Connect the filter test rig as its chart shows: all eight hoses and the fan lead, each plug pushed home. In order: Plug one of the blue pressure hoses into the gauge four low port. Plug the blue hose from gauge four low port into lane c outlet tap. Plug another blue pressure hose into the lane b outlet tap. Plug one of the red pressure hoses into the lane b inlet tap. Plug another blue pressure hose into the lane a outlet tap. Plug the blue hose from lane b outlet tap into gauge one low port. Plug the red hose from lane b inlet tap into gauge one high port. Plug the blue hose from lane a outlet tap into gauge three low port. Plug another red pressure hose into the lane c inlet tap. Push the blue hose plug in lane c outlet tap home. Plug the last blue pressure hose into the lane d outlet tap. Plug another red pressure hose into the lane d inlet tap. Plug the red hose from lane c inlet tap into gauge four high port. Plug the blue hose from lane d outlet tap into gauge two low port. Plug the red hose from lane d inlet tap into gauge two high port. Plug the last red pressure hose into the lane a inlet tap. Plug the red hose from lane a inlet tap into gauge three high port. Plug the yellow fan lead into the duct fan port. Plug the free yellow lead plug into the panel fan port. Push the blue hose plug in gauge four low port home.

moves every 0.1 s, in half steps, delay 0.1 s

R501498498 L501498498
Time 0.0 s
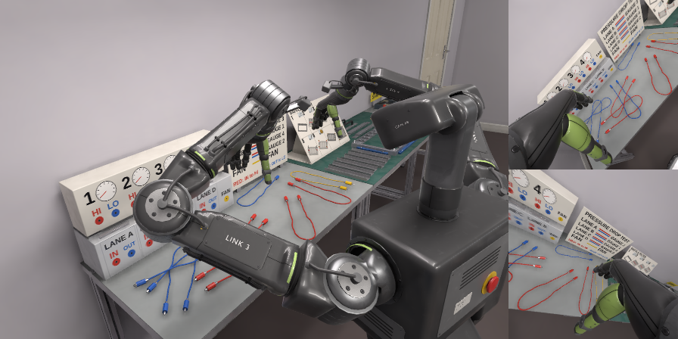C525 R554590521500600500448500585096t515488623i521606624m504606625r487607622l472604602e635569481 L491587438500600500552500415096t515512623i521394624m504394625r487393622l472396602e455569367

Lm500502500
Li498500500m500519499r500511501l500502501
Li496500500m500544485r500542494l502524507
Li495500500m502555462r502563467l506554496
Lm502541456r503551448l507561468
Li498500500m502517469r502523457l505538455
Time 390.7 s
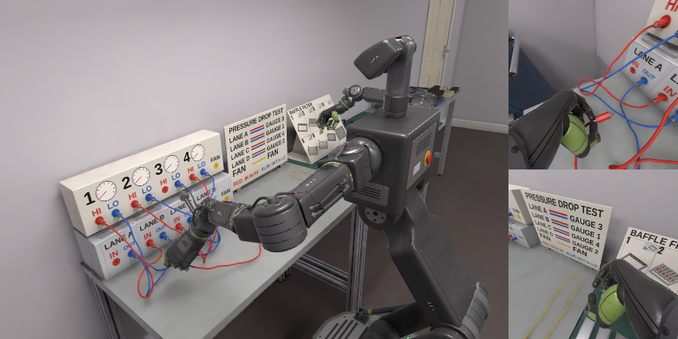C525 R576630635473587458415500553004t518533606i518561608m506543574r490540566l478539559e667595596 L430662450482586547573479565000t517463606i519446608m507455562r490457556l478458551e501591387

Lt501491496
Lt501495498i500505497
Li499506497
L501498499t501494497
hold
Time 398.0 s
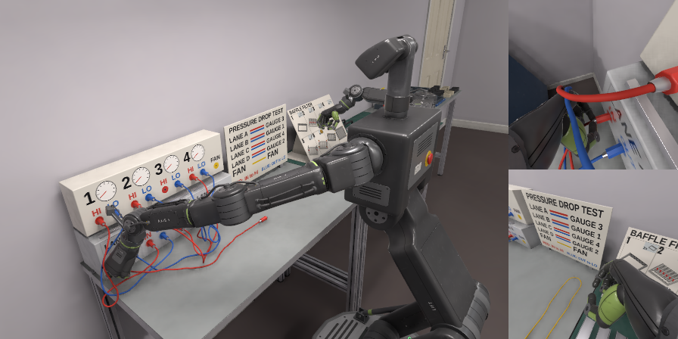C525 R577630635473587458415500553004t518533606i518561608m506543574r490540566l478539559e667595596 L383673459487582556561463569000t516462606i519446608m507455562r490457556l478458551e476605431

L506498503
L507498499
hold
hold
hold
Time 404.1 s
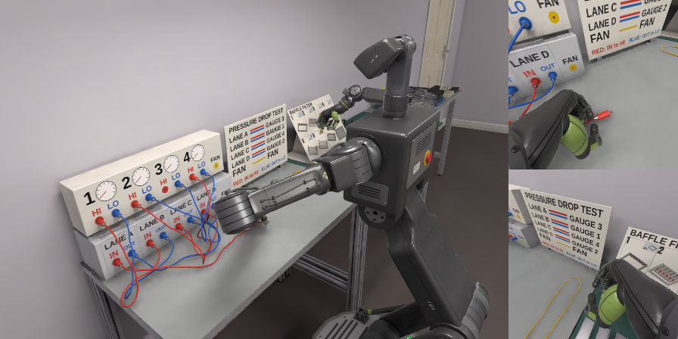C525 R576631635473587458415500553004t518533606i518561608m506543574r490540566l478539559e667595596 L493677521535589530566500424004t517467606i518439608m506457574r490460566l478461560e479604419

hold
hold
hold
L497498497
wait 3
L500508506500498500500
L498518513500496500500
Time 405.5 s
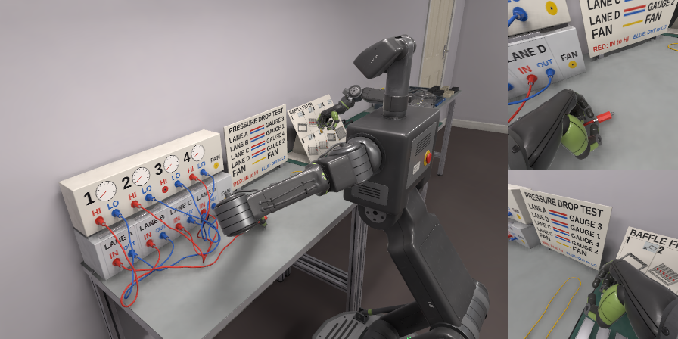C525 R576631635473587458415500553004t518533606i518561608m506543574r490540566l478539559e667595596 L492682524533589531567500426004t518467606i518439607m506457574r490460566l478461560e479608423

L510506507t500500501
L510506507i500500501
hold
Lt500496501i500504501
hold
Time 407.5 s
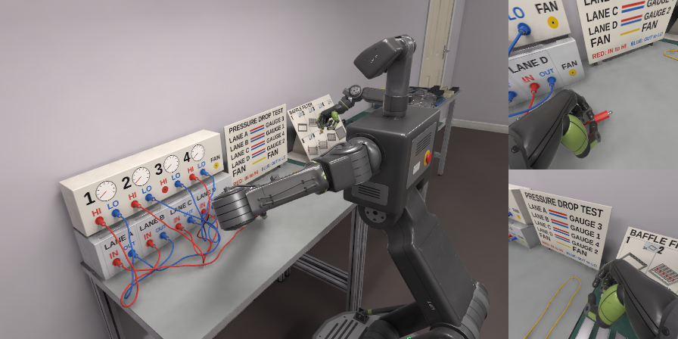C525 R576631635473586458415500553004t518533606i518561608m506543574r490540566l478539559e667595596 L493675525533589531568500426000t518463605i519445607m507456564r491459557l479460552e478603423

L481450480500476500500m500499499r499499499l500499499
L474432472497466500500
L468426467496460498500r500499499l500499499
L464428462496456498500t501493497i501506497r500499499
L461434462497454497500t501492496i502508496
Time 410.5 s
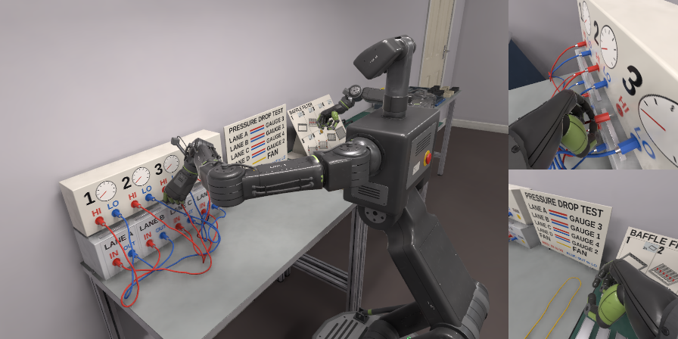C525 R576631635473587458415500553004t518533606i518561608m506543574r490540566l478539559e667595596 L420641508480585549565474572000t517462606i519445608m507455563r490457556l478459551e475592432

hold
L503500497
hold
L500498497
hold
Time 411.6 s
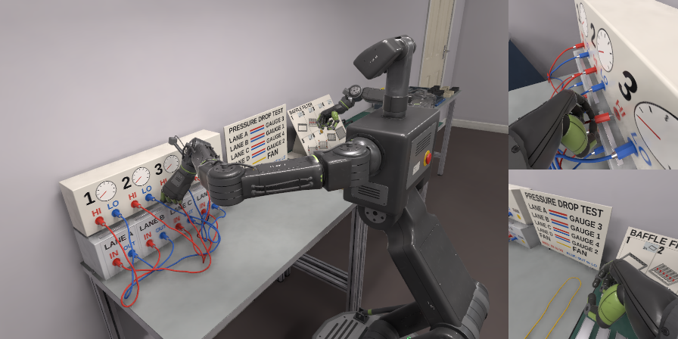C525 R576631635473587458415500553004t518533606i518561608m506543574r490540566l478539559e667595596 L418641509480585549565474572000t517462606i519445608m507455563r490457556l478459551e474592434

L494496505
L498494504
L501490504
L503486506t502493496i501507496
L503486506t502492495i501508495
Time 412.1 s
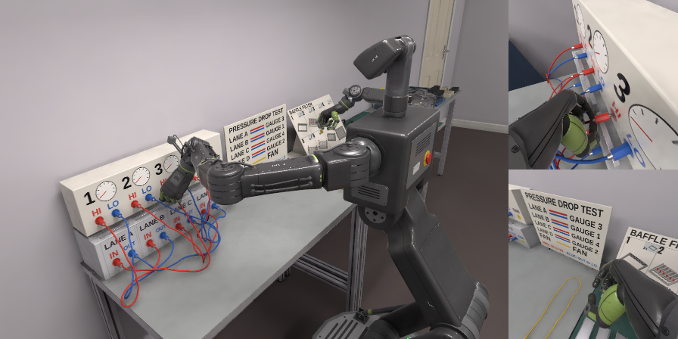C525 R576630635473587458415500553004t518533606i518561608m506543574r490540566l478539559e667595596 L417640510480585548565474572000t516462606i519445608m507455563r490457556l478459551e474592436

Lt502490495i501509494
Lt502489495i501510494
Lt502488494i502511493
Lt503488494i503512493
hold
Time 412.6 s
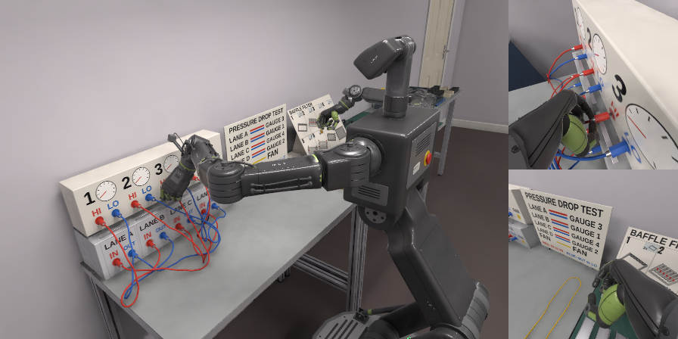C525 R576630635473587458415500553004t518533606i518561608m506543574r490540566l478539559e667595596 L418639510480585548564474572000t517461606i520445608m507455563r490457556l478459551e474592436

hold
hold
L497492508
L495490513
L492490515
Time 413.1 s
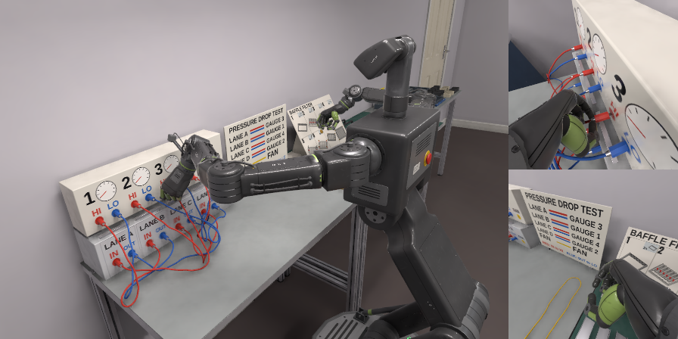C525 R576630635473587458415500553004t518533606i518561608m506543574r490540566l478539559e667595596 L417639511481586548564474572000t516461606i519445608m507455563r490457556l478459551e474591437

L490490518
L488490519
L487490521
L488494519
L488490519
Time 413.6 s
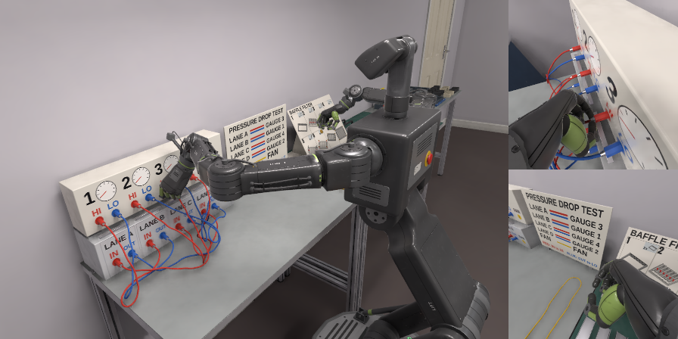C525 R576630635473587458415500553004t518533606i518561608m506543574r490540566l478539559e667595596 L416639512481586548564474573000t515461605i519445608m507455563r490457556l478459551e474592440

hold
hold
L494492511
L498494504
L503494500
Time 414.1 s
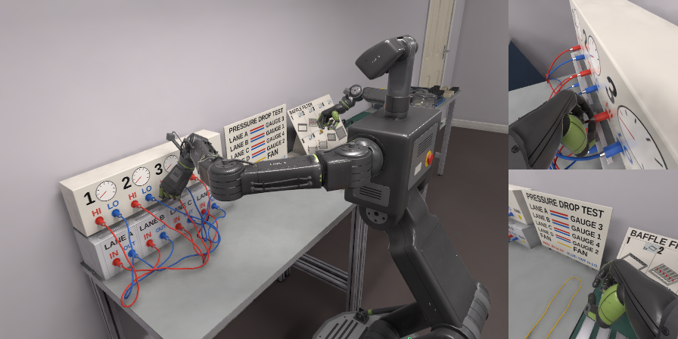C525 R577630635473587458415500553004t518533606i518561608m506543574r490540566l478539559e667595596 L416639512480585548564474572000t516461605i519445608m507455563r490457556l478459551e474592439

L506496497
hold
L504494499
hold
hold
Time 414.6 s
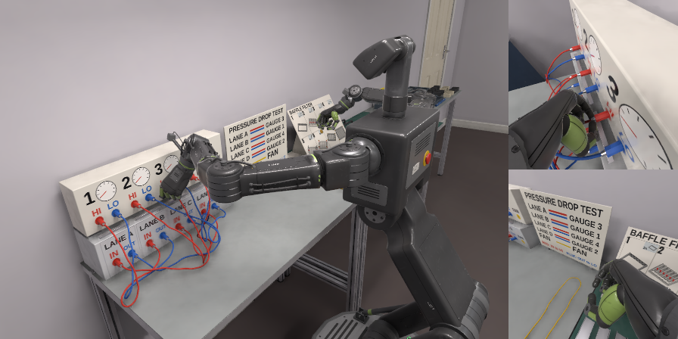C525 R576631635473587458415500553004t518533606i518561608m506543574r490540566l478539559e667595596 L417639512480585549565474572000t517461605i519445608m507455563r490457556l478459551e474592437

hold
Lt502491494i502511493m500500501r500500501l500500501
L503496497t502498498i501503496m500501505r500501504l501501503
Lt500506501i499495499m500501509r500502508l501502507
Lt499510503i496492500m500499507r500501506l500501505
Lt499511503i498492500m500500506l500501503
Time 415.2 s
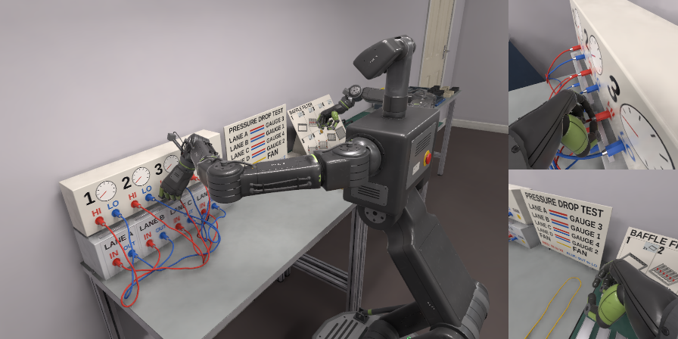C525 R576630635473587458415500553004t518533606i518561608m506543574r490540566l478539559e668595596 L417638512480585549565474572002t518465606i519440608m507456571r490459563l479460557e474592437

Lt500505500r500500502l500500502
Li499498500r500500502
hold
L510492488i500501500r500501501l501500501
L529480470500498500500r500501501
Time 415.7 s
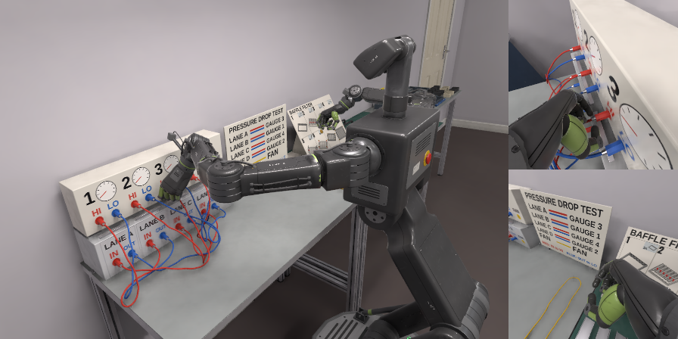C525 R576631635473587458415500553004t518533606i518561608m506543574r490540566l478539559e667595596 L418638511480585549565474572009t518470606i517435608m507456574r490459565l478460559e474591436

Re499498501 L559468461500502500500e508482451
L592462463499510501500
L614466478497520503500
L622478501496530504500
L621488521494536503500t500498499i500502499
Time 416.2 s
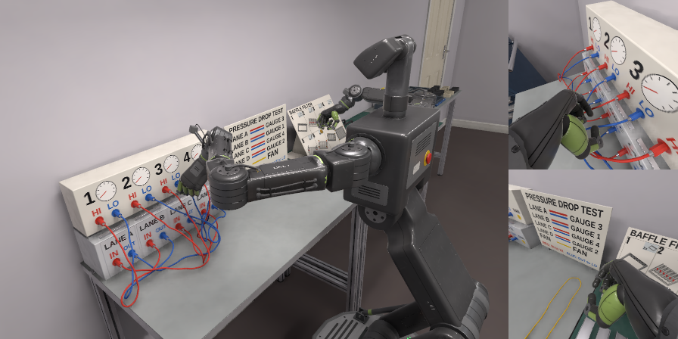C525 R576630635473587458415500553004t518533606i518561608m506543574r490540566l478539559e667595596 L443630505484586549574477563009t518470606i518436608m507456574r490460566l479461559e477589423

L616494536494538503500t501494498i501505498m500500499r500500499l500500499e497492514
L613500547496540504500t500498499i500502499m500500501r500500501l500501500e492494532
L607502555496542504500t500494498i501505498m500500498r500500498l500500499e489496546
L602506558496544504500t500501501i500500501m500500501r500500501l500500501e489498555
L597510562497546506500t500496499i501505499m500500498r500500498l500500499e490498562
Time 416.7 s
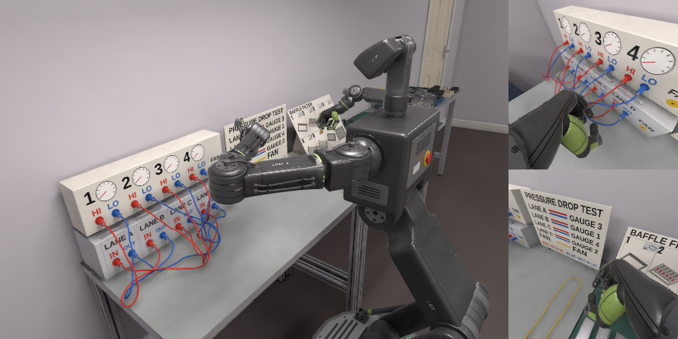C525 R576631635473586458415500553004t518533606i518561608m506543574r490540566l478539559e667595596 L473630519499588548593484532001t518465605i519441606m507456573r490460565l479461559e475587432

L594512562498548507500t500501501i500500501m500500501r500500501l500500501
L592514559498550507500t499502501i499498501m500500501
L590516555500552506500
L589516551500554506500t500502501e500506552
L586518545501556504500e503506547
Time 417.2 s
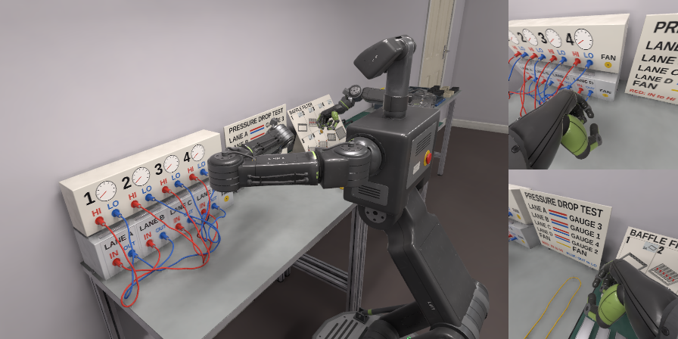C525 R576631636473586458415500553004t518533606i518561608m506543574r490540566l478539559e667595596 L499635536516589543598490485004t517467606i518439607m507456574r490460566l478461560e473589448

L585518544501556504500e502510542
L584520542503556503500e504512540
L582522541504556504500
L582522541504558504500
L582524541504558502500
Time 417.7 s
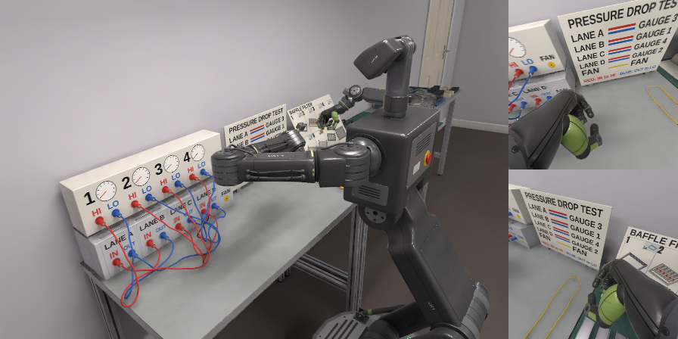C525 R576631635473587458415500553004t518533606i518561608m506543574r490540566l478539559e667595596 L522641548532590531577495436004t518467606i518439607m507456574r490460566l478461560e474593461

L582526538504558502500e511512547
Re500496500 L581528536504558502500e514510550
L581530539503556500500e518510557
L579534541503556500500e522510561
L579538541503556500500e526506566
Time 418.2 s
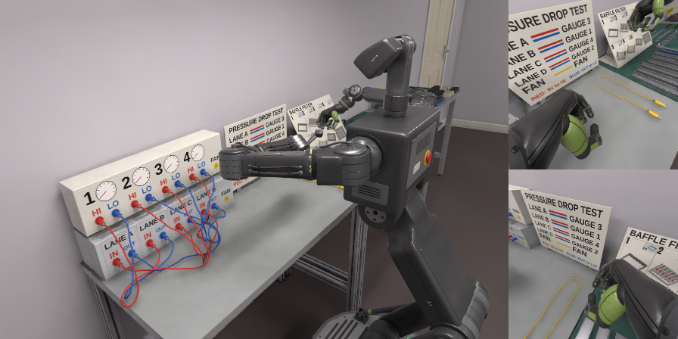C525 R576631635473586458415500553004t518533606i518561608m506543574r490540566l478539559e667594596 L545650559543589512532497405004t518467606i518439607m507456574r490460566l478461560e479596476

L579538541504558499500e536502573
L577542540503556500500e543494578
L572544539501554499500e553488585
Re500506500 L567544539501552499500e559504580
L560542537503548500500e556554560
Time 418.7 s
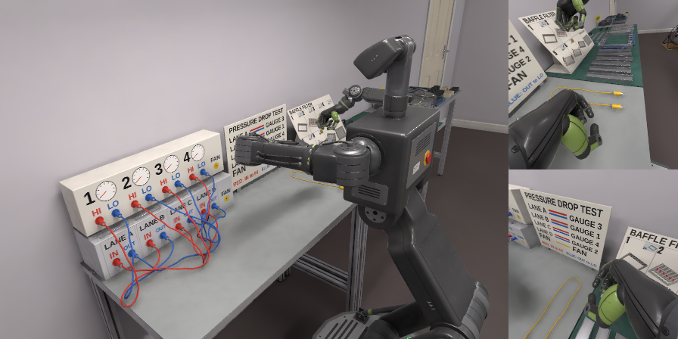C525 R577631636473586458415500553004t518533606i518561608m506543574r490540566l478539559e667595596 L568663571543589488475499403004t518467606i518439607m507456574r490460566l478461560e491595497

L556540536503546500500e560588546
L551552531500548500500e572610539
L550550533501548499500e589602539
L542540524501538499500e585580529
L526526514503524500500
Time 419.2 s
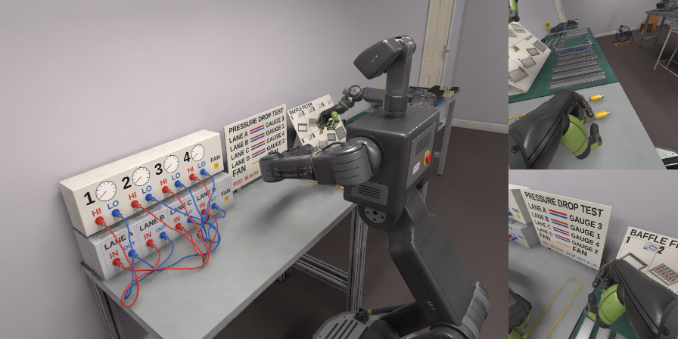C525 R576631636473586458415500553004t518533606i518561608m506543574r490540566l478539559e667594596 L580675579537589473441500419004t518467606i518439607m507456574r490460566l478461560e511620508

L510514505501512501500
L503504500501504501500
hold
hold
hold
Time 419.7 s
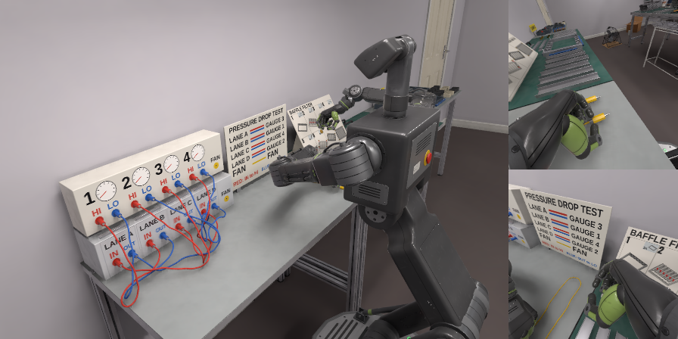C525 R576631635473586458415500553004t518533606i518561608m506543574r490540566l478539559e667594596 L581677580535589471437500422004t518467606i518439607m507456574r490460566l478461560e515622510

hold
hold
L497496497
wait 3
L497506506500498500500
L494512511501496499500
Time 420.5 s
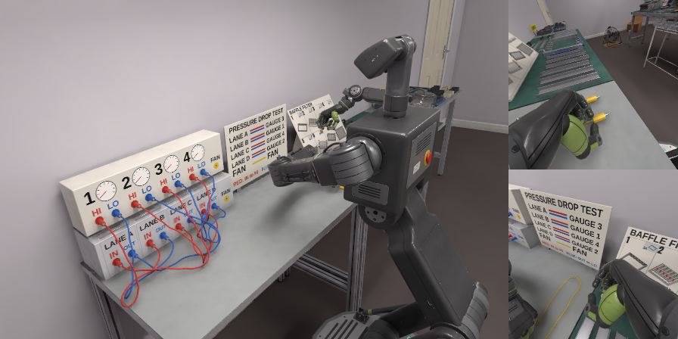C525 R576631635473586458415500553004t518533606i518561608m506543574r490540566l478539559e667594596 L581677580535589471437500422004t518467606i518439607m507456574r490460566l478461560e515622510

L500516508
L505518506
L506514503
L504510502
L509506495
